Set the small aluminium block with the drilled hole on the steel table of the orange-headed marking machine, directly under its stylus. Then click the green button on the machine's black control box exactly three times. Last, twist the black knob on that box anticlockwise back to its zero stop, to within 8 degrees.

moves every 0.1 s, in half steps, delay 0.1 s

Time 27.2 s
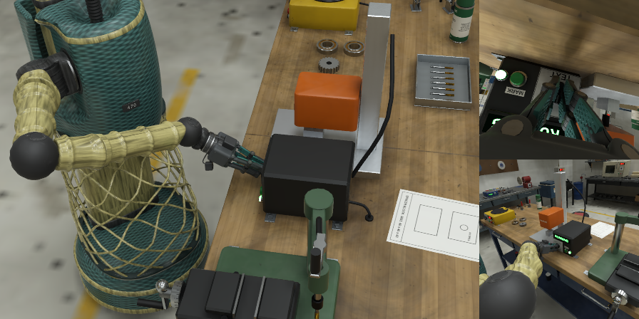C543 R495858622585549482521500598011e361782559

R505502503464498511500e555440538
R505502503464498511500
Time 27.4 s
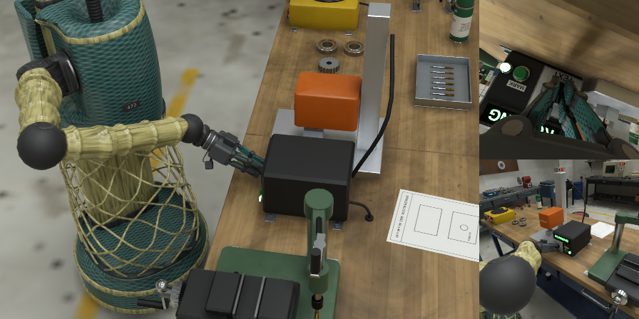C543 R495858622584549475521514597011e366777562

R505502503462498511500
R505502503462498511500
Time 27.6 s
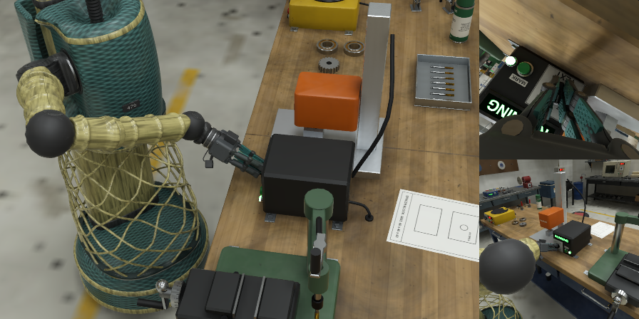C543 R495858623582547469520528594011e372771566

R505502503464498511500
R504502501464500511500
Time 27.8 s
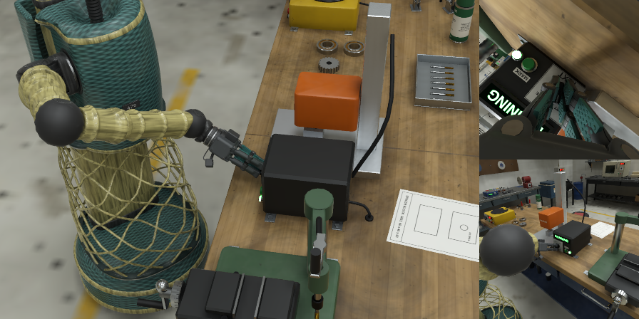C543 R495858623581544461518545587011e380764573

R504502501464500511500
R504502501464500511500
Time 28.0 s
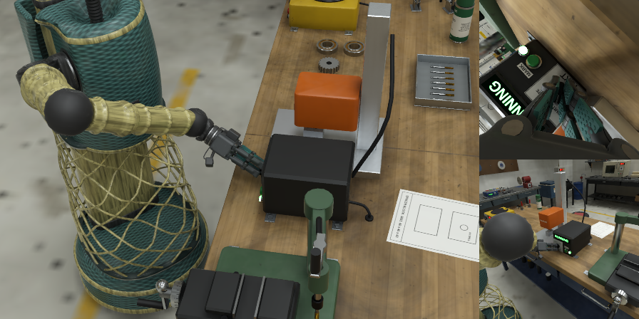C543 R495858623580541456517554582011e383762575

R504502501467500509500
R504500501473500508500
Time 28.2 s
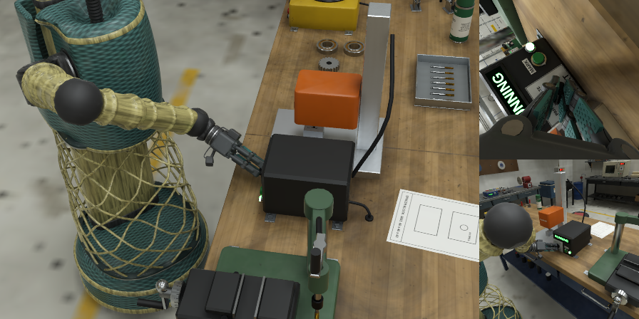C543 R495858623579537451516565574011e389759580

R504500501485500506500
hold
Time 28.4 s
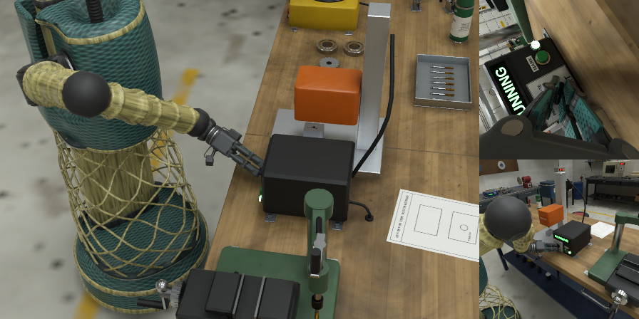C543 R495858623578534447515571568011e394756585

hold
R504500501497500503525
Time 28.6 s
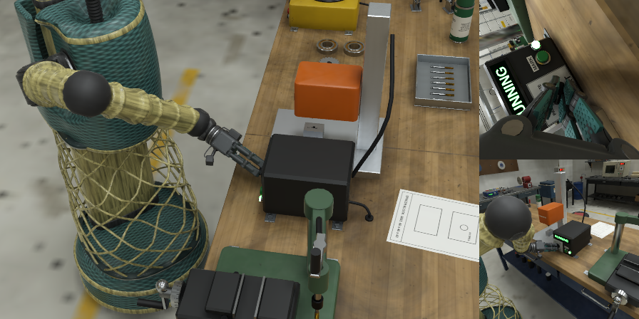C543 R495858623578534447515571568011e394756585

hold
hold
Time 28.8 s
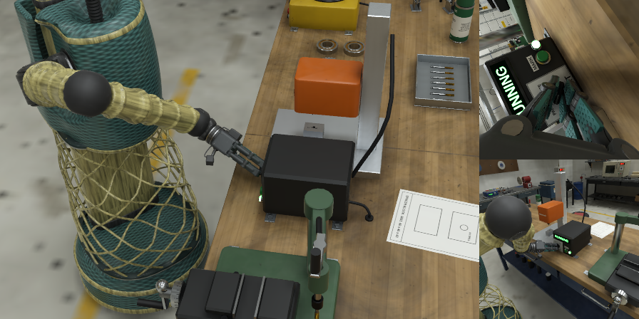C543 R495858623578534447515572568031e395756585

hold
R494500500
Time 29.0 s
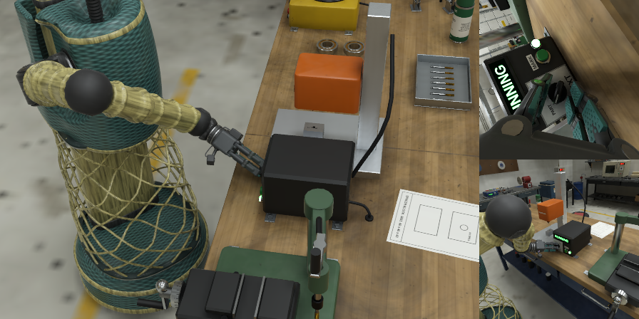C543 R495858623578534447514572568036e395756585

R480498504
R463492509500498500520
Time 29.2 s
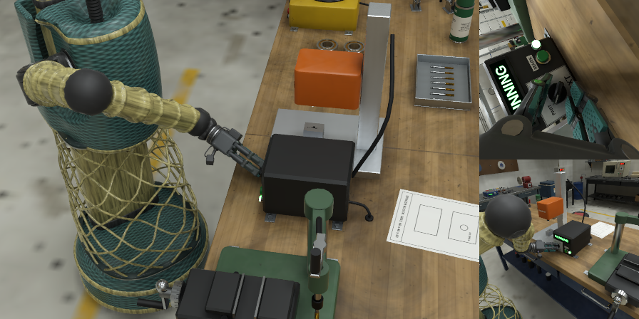C543 R493858623578534447514572567036e394755585

R443480512
R435472513500500500529
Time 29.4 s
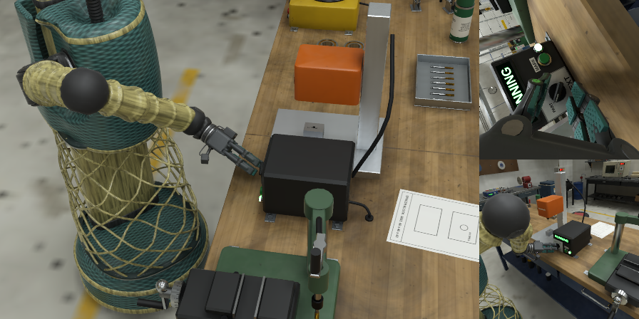C543 R489857624578534448514572568050e393754585

R447474511
R467482508
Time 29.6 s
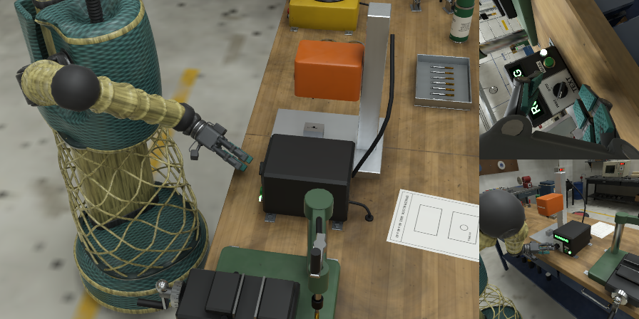C543 R482854626578534448514572568070e388751584

R486492502
hold
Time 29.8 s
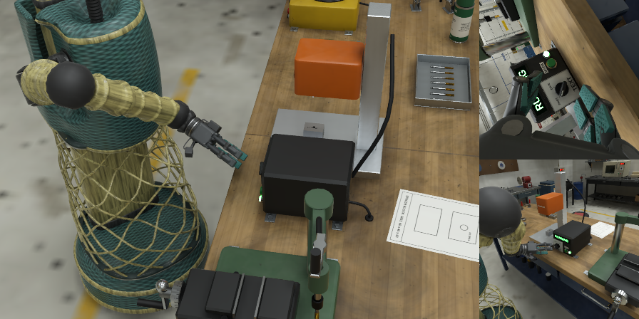C543 R479852626578534448514572568070e386749584

hold
hold
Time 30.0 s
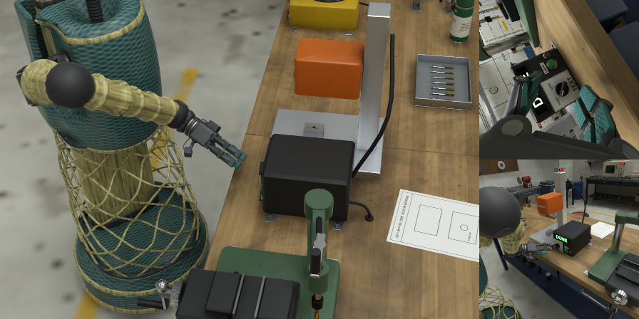C543 R479852626578534448514572568070e385749584

R501498502
hold
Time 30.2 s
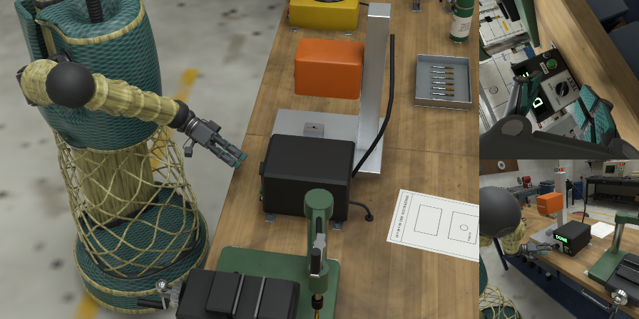C543 R479852626578534448514572568070e385749584

hold
hold
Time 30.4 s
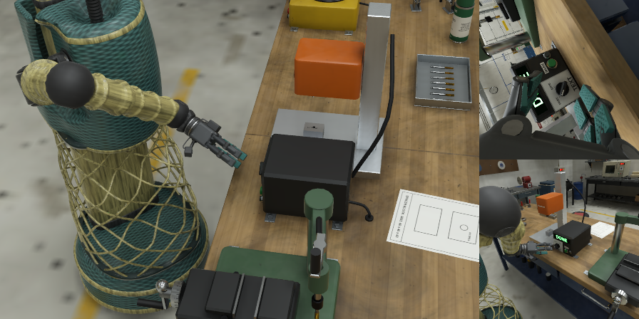C543 R479852626578534448514572568070e385749584

R500500500
hold
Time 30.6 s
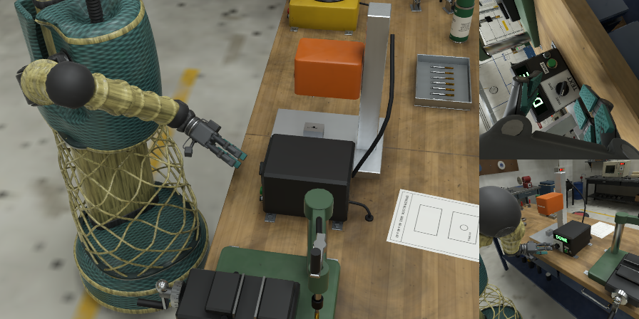C543 R479852626578534448514572568070e385749584

hold
hold
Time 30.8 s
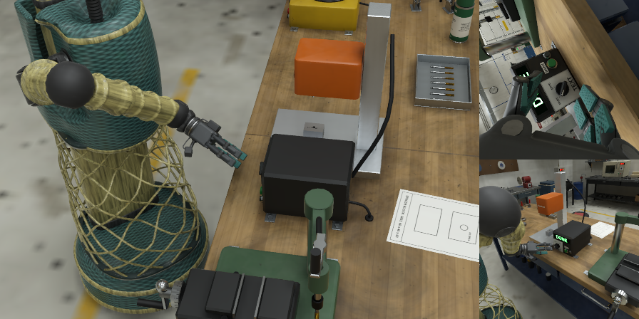C543 R479852626578534448514572568070e385749584

done
